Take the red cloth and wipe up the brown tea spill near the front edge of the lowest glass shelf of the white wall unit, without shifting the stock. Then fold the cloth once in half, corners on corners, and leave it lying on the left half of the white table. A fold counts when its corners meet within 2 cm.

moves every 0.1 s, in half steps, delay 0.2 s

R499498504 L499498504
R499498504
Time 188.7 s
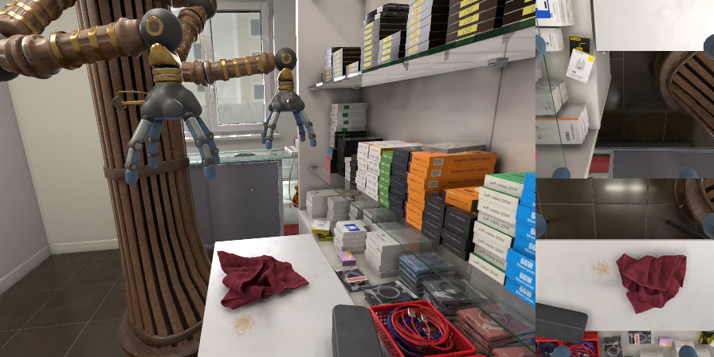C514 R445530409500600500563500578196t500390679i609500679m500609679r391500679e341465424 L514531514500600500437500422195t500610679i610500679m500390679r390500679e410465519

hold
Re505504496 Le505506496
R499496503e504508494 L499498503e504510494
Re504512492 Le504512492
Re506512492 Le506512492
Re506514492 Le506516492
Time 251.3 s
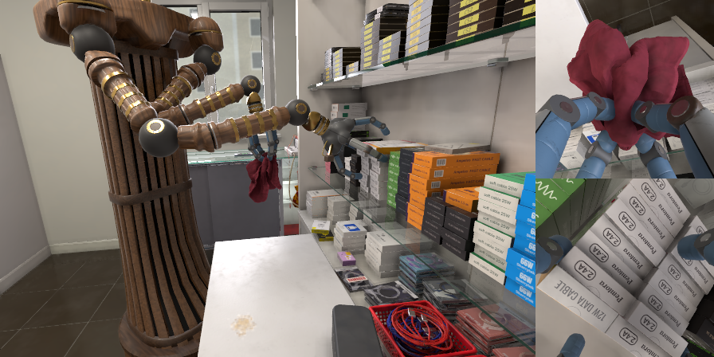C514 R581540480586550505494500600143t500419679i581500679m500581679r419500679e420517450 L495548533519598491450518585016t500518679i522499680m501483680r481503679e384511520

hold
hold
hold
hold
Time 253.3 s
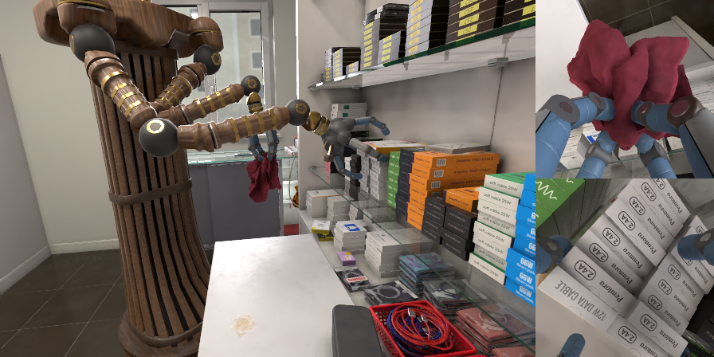C514 R581540480586550505494500600143t500419679i581500679m500581679r419500679e420517450 L495548533519598491450518585016t500518679i522499680m501483680r481503679e384511520

Rm500482499
hold
hold
hold
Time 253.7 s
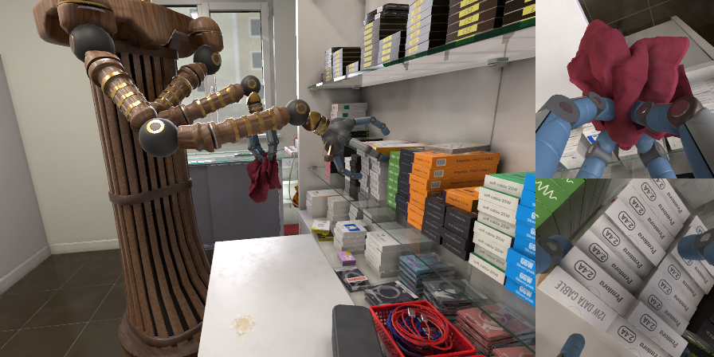C514 R581540480586550505494500600143t500419679i581500679m500581679r419500679e420517450 L495548533519598491450518585016t500518679i522499680m501483680r481503679e384511520

hold
hold
hold
hold
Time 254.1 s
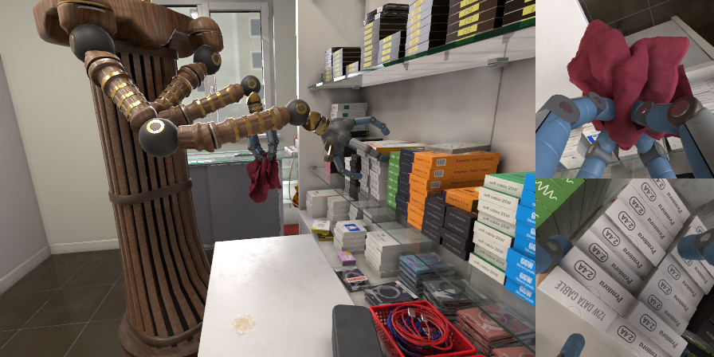C514 R581540480586550505494500600143t500419679i581500679m500581679r419500679e420517450 L495548533519598491450518585016t500518679i522499680m501483680r481503679e384511520

Rm501483499
hold
hold
hold
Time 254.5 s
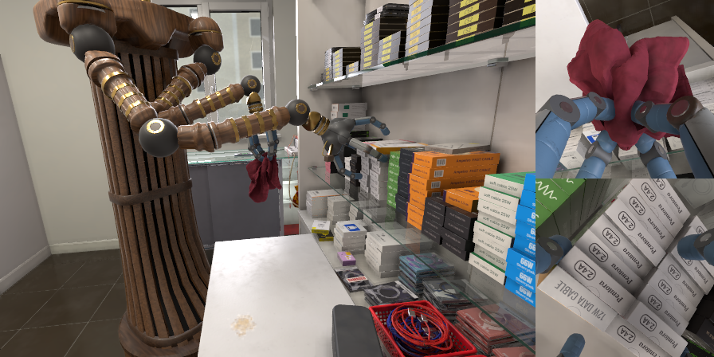C514 R581540480586550505494500600143t500419679i581500679m500581679r419500679e420517450 L495548533519598491450518585016t500518679i522499680m501483680r481503679e384511520

hold
Rm501483500
Rt500513499
hold
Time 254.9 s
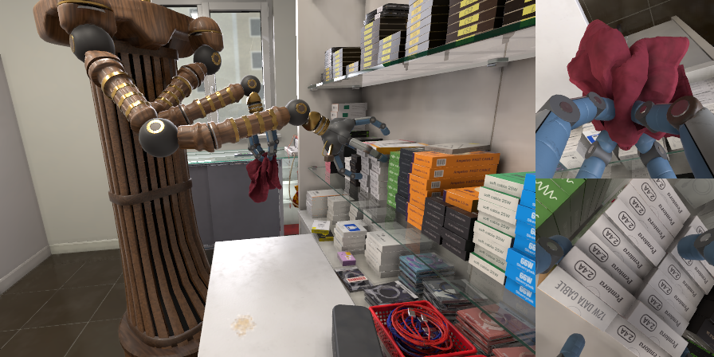C514 R581540480586550505494500600143t500419679i581500679m500581679r419500679e420517450 L495548533519598491450518585016t500518679i522499680m501483680r481503679e384511520

hold
hold
hold
Rt500512500
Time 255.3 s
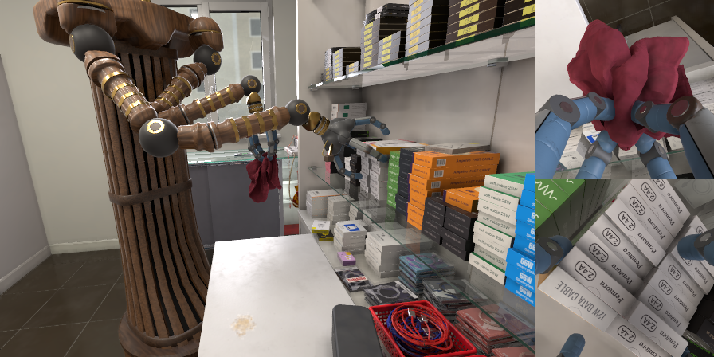C514 R581540480586550505494500600143t500419679i581500679m500581679r419500679e420517450 L495548532519598491450518585016t500518679i522499680m501483680r481503679e384511520

hold
hold
Rm500483500
hold
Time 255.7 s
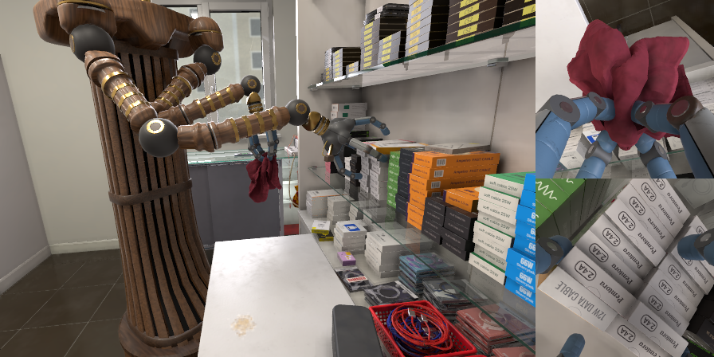C514 R581540480586550505494500600143t500419679i581500679m500581679r419500679e420517450 L495548533519598491450518585016t500518679i522499680m501483680r481503679e384511520

hold
hold
hold
Rt500511500
